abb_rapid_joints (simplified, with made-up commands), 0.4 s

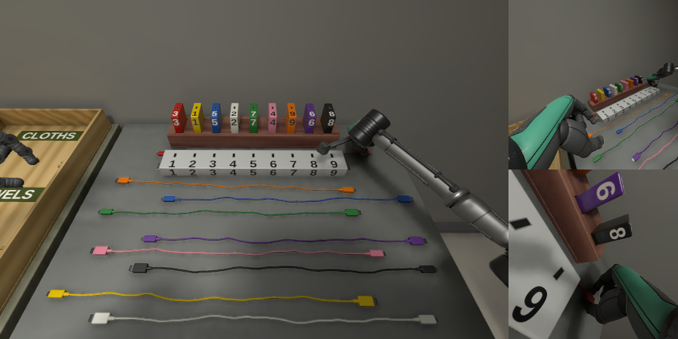R joints 45 35 -46 79 8 -68 24, 624 -317 14, 2 -50 -87, 100 4 0, 4, tips 15 34 124, 15 63 125, 6 44 72, -10 40 64, -21 39 58. L joints -43 54 59 121 114 -61 -11, 369 366 231, 11 -56 -82, -95 19 -26, 13, tips 15 -27 125, 15 -66 126, 6 -44 75, -10 -40 66, -21 -39 60. Torso joints 270. Base. Head 0 44. Camera 123 0 520, 65 0 -76, 0 -100 0
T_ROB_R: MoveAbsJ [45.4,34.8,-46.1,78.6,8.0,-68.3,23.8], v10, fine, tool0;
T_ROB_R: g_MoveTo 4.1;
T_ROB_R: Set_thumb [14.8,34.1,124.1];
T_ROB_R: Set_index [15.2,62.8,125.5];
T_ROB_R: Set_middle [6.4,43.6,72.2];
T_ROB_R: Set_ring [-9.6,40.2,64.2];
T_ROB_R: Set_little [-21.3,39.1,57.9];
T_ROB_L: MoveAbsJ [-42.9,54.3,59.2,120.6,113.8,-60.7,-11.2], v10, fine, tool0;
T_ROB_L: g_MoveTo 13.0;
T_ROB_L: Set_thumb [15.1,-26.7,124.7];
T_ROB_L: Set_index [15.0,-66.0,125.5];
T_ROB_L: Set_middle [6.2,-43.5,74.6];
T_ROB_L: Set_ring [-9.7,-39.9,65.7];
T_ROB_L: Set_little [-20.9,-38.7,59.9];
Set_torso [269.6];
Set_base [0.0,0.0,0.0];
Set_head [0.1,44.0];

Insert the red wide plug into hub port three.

T_ROB_R: MoveAbsJ [45.5,35.0,-46.0,79.1,8.7,-69.1,23.3], v10, fine, tool0;
T_ROB_R: g_MoveTo 0.0;
T_ROB_R: Set_thumb [15.7,43.0,120.8];
T_ROB_R: Set_index [17.0,51.1,121.3];
T_ROB_R: Set_middle [6.4,43.7,67.6];
T_ROB_R: Set_ring [-9.6,40.2,61.1];
T_ROB_R: Set_little [-20.1,40.1,54.3];
T_ROB_L: g_MoveTo 12.6;
T_ROB_L: Set_thumb [15.2,-26.8,124.7];
T_ROB_L: Set_index [14.7,-66.1,125.5];
T_ROB_L: Set_middle [6.1,-43.6,74.9];
T_ROB_L: Set_ring [-9.7,-39.9,65.6];
T_ROB_L: Set_little [-21.5,-38.6,59.9];
Set_base [-0.1,-0.1,0.0];
